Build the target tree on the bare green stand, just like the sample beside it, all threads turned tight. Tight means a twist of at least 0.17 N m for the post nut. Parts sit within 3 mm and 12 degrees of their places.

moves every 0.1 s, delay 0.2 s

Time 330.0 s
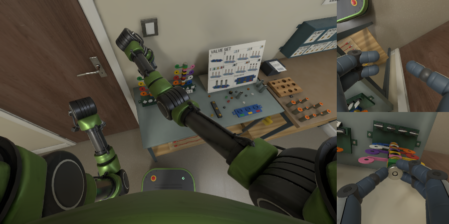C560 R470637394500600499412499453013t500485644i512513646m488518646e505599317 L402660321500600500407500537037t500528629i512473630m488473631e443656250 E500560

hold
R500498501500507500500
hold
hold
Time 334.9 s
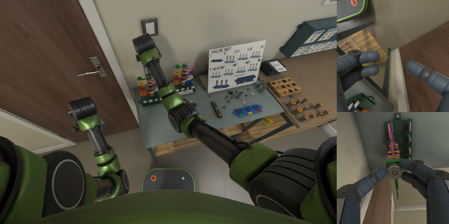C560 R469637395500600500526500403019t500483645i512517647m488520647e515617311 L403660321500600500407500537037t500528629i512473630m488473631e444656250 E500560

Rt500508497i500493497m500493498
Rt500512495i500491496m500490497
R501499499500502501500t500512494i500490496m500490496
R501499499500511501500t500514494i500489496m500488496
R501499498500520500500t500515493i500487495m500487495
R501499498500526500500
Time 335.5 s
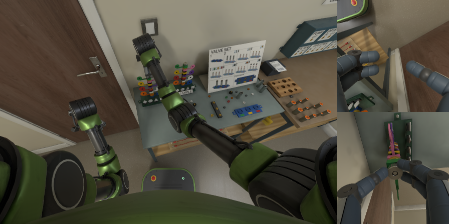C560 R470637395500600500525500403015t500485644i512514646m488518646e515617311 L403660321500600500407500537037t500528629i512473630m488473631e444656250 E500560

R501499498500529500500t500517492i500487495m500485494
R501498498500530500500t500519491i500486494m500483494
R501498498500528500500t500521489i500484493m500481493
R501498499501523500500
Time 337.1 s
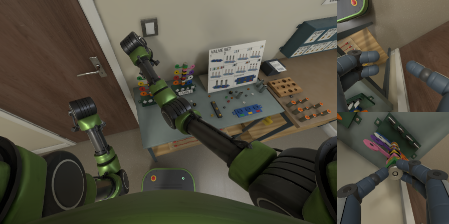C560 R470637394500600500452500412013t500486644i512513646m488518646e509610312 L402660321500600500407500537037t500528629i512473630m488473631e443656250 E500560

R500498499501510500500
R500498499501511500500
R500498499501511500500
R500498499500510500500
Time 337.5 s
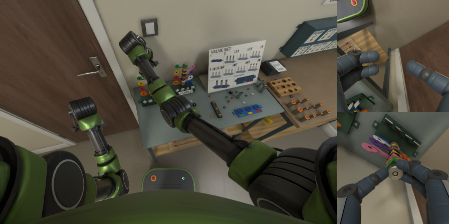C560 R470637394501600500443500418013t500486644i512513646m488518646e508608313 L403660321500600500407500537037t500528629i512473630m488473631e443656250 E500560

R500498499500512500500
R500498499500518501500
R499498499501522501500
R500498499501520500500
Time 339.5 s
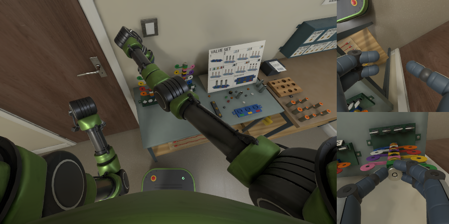C560 R470637394501600500402501478012t500485644i512509645m488519646e503589320 L402660322500600500407500537037t500528629i512473630m488473631e443656251 E500560

hold
hold
R501500500500500500500
hold
hold
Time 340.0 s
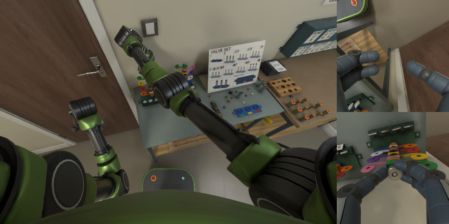C560 R470637394500600500401500484012t500485644i512510645m488518646e502585321 L402660321500600500407500537037t500528629i512473630m488473631e443656251 E500560

hold
hold
R501499499500500500500
hold
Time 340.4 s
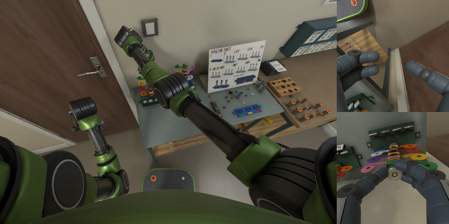C560 R470637393501600499401501483012t500485644i512510645m488518646e503586321 L403660321500600500407500537037t500528629i512473630m488473631e443656250 E500560

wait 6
Rt500515494i500493497m500484494
Rt500504498i500498499m500495498
Rt500499500i500501500m500501500
Rt500498500i500502500m500502500
Rt500497500i500504500m500503500
Rt500497500i500504500m500503500
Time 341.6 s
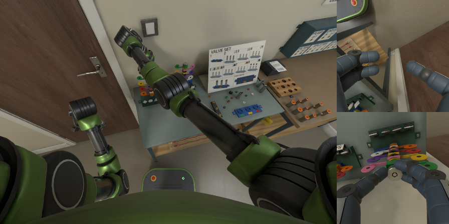C560 R470637393501600499401501483015t500483644i512511645m488520646e503586320 L403660321500600500407500537037t500528629i512473630m488473631e444656250 E500560

Rt500497500m500503500
R502499498t500499500i500503500m500501500
R502499498500497501500m500498500
R501499500501484501500
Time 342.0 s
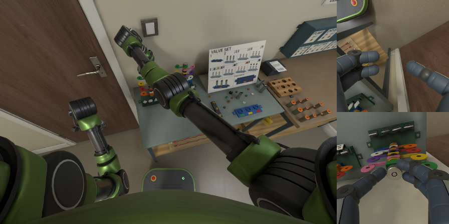C560 R470637393501600499401501483021t500480644i512515645m488523646e503586320 L403660321500600500407500537037t500528629i512473630m488473631e444656250 E500560

R501498502501469501500
R501498502501455500500t500499500i500504500
R501498501501446500500
R502498500501442500500i500504500
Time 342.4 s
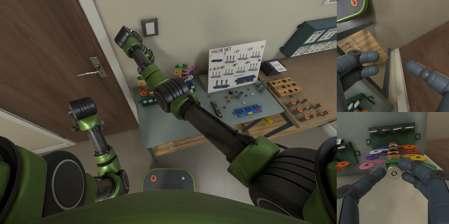C560 R470637394500600500405500469022t500480644i512517645m488521646e504592319 L403660321500600500407500537037t500528629i512473630m488473631e444656250 E500560

R502499499501440500500t500498501i500502501m500501501
R502499500501440499500i500502501
R502499500501440499500t500498501
R502499500501453499500m500501500
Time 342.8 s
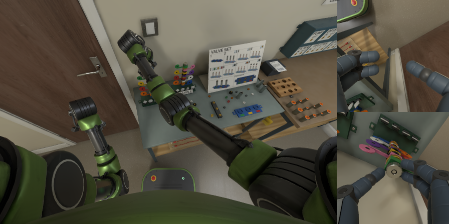C560 R470637394499600500440499420025t500479644i512521646m488521646e508607313 L403660321500600500407500537037t500528629i512473630m488473631e444656250 E500560

R502499500501471500500t500499500i500501500
hold
R501499499
hold
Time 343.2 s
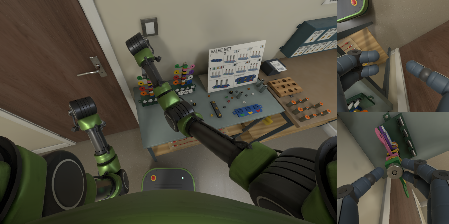C560 R470637395500600500492500400028t500477645i512522646m488522647e512615311 L403660321500600500407500537037t500528629i512473630m488473631e444656250 E500560

hold
Rt500504500i500496500m500495500
hold
Rt500504500i500496500m500495500
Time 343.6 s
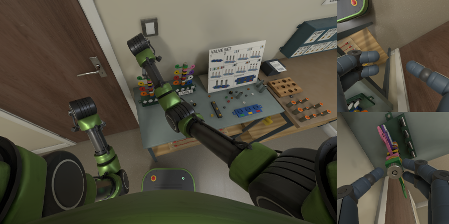C560 R470637395500600500495500400029t500477645i512522646m488523647e513615311 L403660321500600500407500537037t500528629i512473630m488473631e444656250 E500560

Rt500505500i500496500m500498500
Ri500496500m500500499
Rt500504500i500496500
Rt500499500i500495500
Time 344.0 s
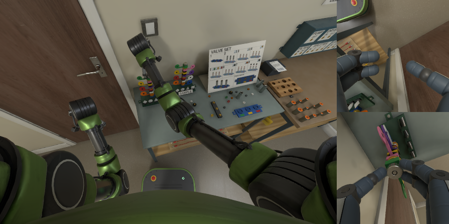C560 R470637395500600500495500400020t500482645i512518646m488519647e513615311 L403660321500600500407500537037t500528629i512473630m488473631e444656250 E500560

Rt500506498i500496499m500494499
Rt500515493i500489495m500486496
Rt500518492i500487494m500485495
R501499499500503500500t500518492m500486495
R501499499500511500500i500487495m500485495
R501499498500520500500
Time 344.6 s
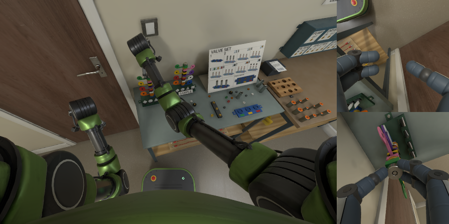C560 R470637395500600500495500400015t500485644i512515646m488518646e513615311 L403660321500600500407500537037t500528629i512473630m488473631e444656250 E500560

R501499498500526500500t500518492
R501499498500528500500i500487495m500483494
R500499499500529500500t500520491i500487494m500482493
R500498499501530500500t500522489i500486494m500479492
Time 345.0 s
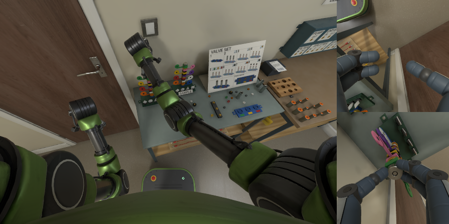C560 R470637394500600500474500403014t500485644i512513646m488518646e511614311 L403660321500600500407500537037t500528629i512473630m488473631e444656250 E500560

R500498499501530500500i500486494
R499498499501528500500m500478491
R499498499500523500500
R498498500500517500500i500489495m500476490
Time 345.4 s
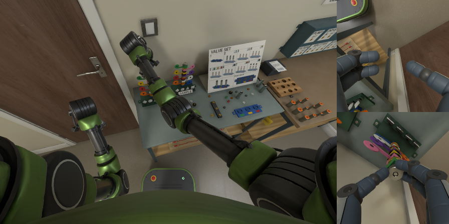C560 R470637394500600500445500417012t500486644i512511645m488519647e508609313 L402660321500600500407500537037t500528629i512473630m488473631e443656250 E500560

R498498500501513500500
R498498500501511500500
R498498501501510500500i500492496
R498498501500510500500
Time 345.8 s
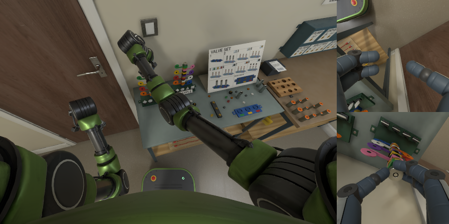C560 R470637394500600500430500429011t500487644i512508644m488520647e506605314 L402660321500600500407500537037t500528629i512473630m488473631e443656250 E500560

R500500499500500500500
hold
hold
Rt500520490i500494497m500474489
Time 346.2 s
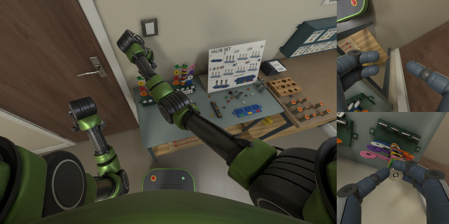C560 R471637394501600500426500433010t500487644i512508644m488520647e506603315 L402660321500600500407500537037t500528629i512473630m488473631e443656250 E500560

hold
Rt500518491m500477490
R499499500t500508497i500497499m500489497
R499498500t500499500i500501500m500500501
R500497500t500498500i500502500m500502500
R500497500t500497500i500503500m500503500
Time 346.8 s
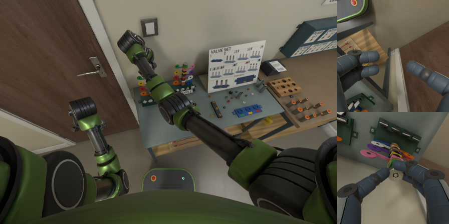C560 R471637394501600500427500431011t500486644i512508644m488521647e506605314 L402660321500600500407500537037t500528629i512473630m488473631e443656250 E500560

R502492498t500497500i500504500m500503500
R505486496502500501500t500490501i500515501m500508500
R517485489505500503500t500490501i500518501m500507499
R534489479508500504500t500491501m500503499
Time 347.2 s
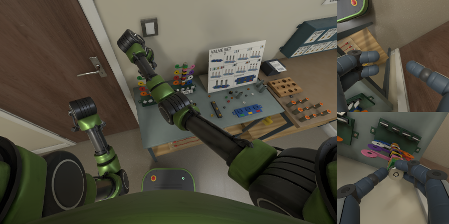C560 R471636394501600500427500432019t500483644i512512645m488524647e506604314 L403660321500600500407500537037t500528629i512473630m488473631e444656250 E500560

R550497470508500504500i500506501m500499500
R560505465507499503500m500498500
R563512463505499502500
R563518462
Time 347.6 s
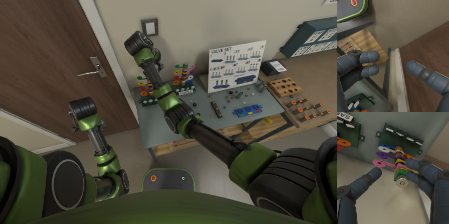C560 R482633388496600508427503432038t500473645i512528646m488528647e512616309 L403660321500600500407500537037t500528629i512473630m488473631e444656250 E500560

R563521463501500499500
R563523463
R563523463500501498500
R563522463500502499500
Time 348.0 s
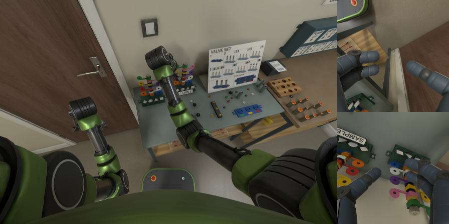C560 R501638376495599512427505431038t500473645i512527646m488528647e525634299 L403660321500600500407500537037t500528629i512473630m488473631e443656250 E500560

R563521463500503499500
R563519463499503498500
R563518463499503498500
R563516463498504498500
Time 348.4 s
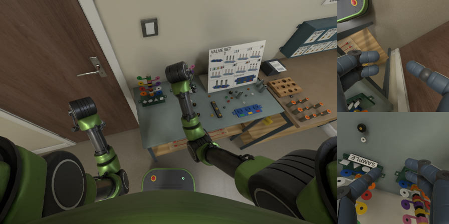C560 R522646365496599512426505433038t500473645i512527646m488528647e537645287 L402660321500600500407500537037t500528629i512473630m488473631e443656250 E500560

R563515463498505498500
R563513463498506498500
R564512463497508498500
R564511463496509499500
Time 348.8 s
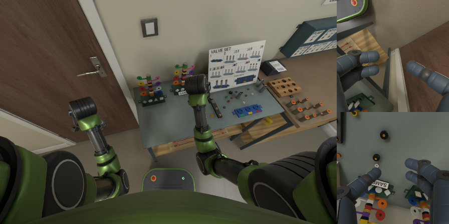C560 R542651354498599511423506436038t500473645i512527646m488528647e547652274 L402660321500600500407500537037t500528629i512473630m488473631e443656250 E500560

R564509463496510499500
R564508463496511499500
R564507462496511500500
R564508462495512500500
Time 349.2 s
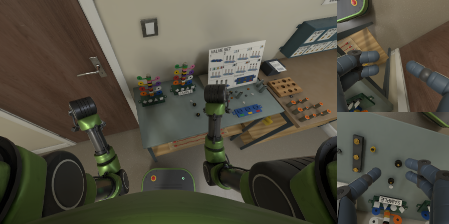C560 R566655341500600507416504445038t500473645i512527646m488528647e555655261 L402660321500600500407500537037t500528629i512473630m488473631e443656250 E500560

R563508463496512500500
R561508464496511500500
R552508469497509500500
R539507476498506500500
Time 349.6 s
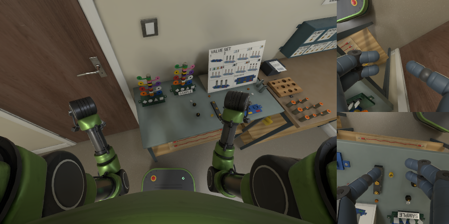C560 R584658330500600502411501455038t500473645i512527646m488528647e557656255 L402660321500600500407500537037t500528629i512473630m488473631e443656250 E500560

R524505485
R512503492
R505501497500501499500
hold
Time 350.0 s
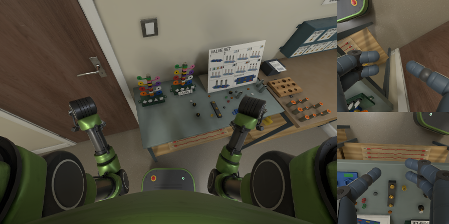C560 R596660323499600500408500461038t500473645i512527646m488528647e557656252 L402660321500600500407500537037t500528629i512473630m488473631e443656251 E500560

hold
hold
hold
hold
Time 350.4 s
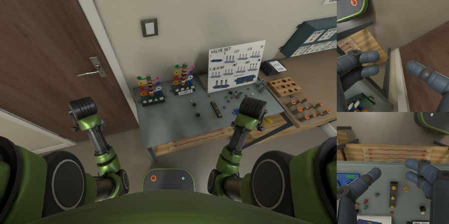C560 R597660323500600500408500462038t500473645i512527646m488528647e557656251 L402660321500600500407500537037t500528629i512473630m488473631e443656250 E500560

hold
hold
hold
hold
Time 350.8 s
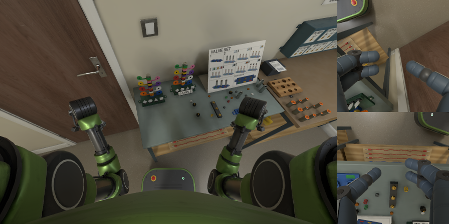C560 R597660323500600500408500462038t500473645i512527646m488528647e557656251 L402660321500600500407500537037t500528629i512473630m488473631e443656250 E500560

hold
hold
hold
hold
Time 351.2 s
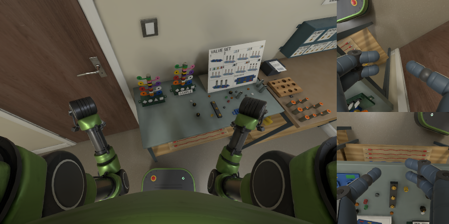C560 R597660323500600500408500462038t500473645i512527646m488528647e557656251 L402660321500600500407500537037t500528629i512473630m488473631e443656250 E500560

done
